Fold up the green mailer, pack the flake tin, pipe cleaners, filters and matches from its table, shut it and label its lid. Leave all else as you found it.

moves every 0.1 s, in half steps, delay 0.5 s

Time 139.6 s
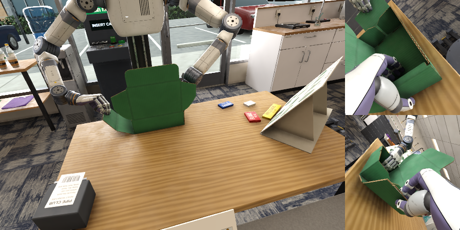C532 R411608438557579477582447519000t515539624i520551624m504551625r487551622l473550609e329541500 L493627456503600500597497523060t515491624i521415625m504416625r488421622l472419609e568533501

R535478505495500524500 Lt500490501i500507501m500501501
R535478505497502523500 Lt500490500
R536482506498502521500 Li500507500
R536486506496500522500
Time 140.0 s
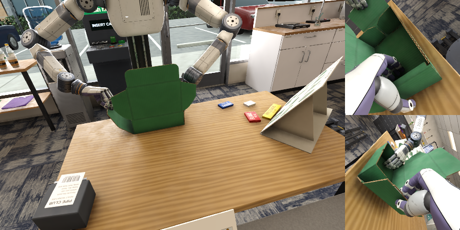C532 R417602440541587473591464521000t515539624i520551624m504551625r487551622l473550609e323531493 L493627456503600500597497523065t515495624i521415625m504416624r488421622l472419609e568533501

R536486506495502524500 Lt500496500
R535488503496502522500 Lt500498501i500506500m499500500
R536492501494502521500 Lt500500501i500505500
R536494501494502521500e546556488 Li500504500m500499500
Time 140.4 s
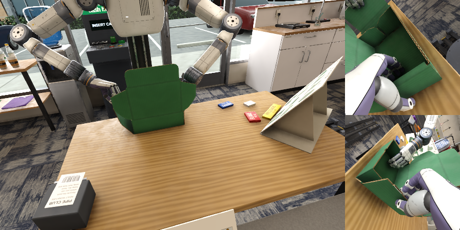C532 R424598441525592470596482523000t515539624i520551624m504551625r487551622l473550609e322525482 L493627456503600500597497523061t515491624i521415625m504416625r488421622l472419609e568533501

R535494503496502522500e550552483 Lt500499500
R520496499497500514500t502524490i500491496r501495497
R488500493500500500500 Lt500495500i500506500
R458508487503500486500t501513495i500495498m501495498r500497499 Lm500500501
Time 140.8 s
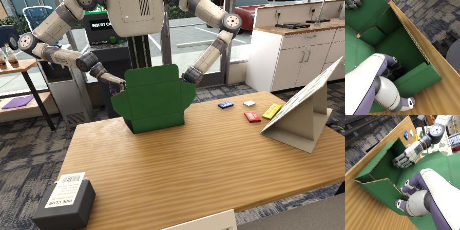C532 R431595443510594466597498523000t515539624i520551624m504551625r487552622l473550609e328534480 L492627456503600500597497523061t515491624i521415625m504416625r488421622l472419609e568533501

R441516485507500477500t500501500i500499500m500499500r500500501 Lt500496501i500505501
R439518486507500473500t500498500i500502500m500502500r500502500l500502500 Lt500498501
R447512487507500473500t500496500i500504500m500504500r500504500l500504500
R454498486505502476500t500500499i500501499m500501499r500501500l500502500 Lt500496500
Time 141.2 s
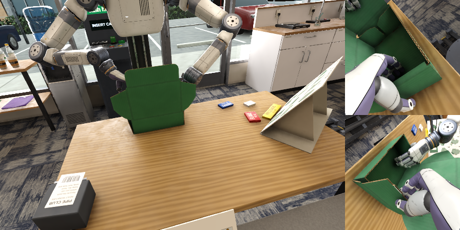C532 R436595444498593463597511523000t515539624i520551624m504552626r487552622l473550609e337544478 L492627456503600500597497523063t515493624i521414625m504416625r488421622l472419609e568533501

R463478485505504483500t500498500i500502500m500502500r500503500l500503500 Lt500492500i500507500m500501500
R470464488504502491500t500491500i500510501m500511500r500514500l499515500 Lt500491500
R474462490502500494500t500487500i500514501m500511499l499516501
R468476489506498496500t500490500i500513501m500511499r500510499
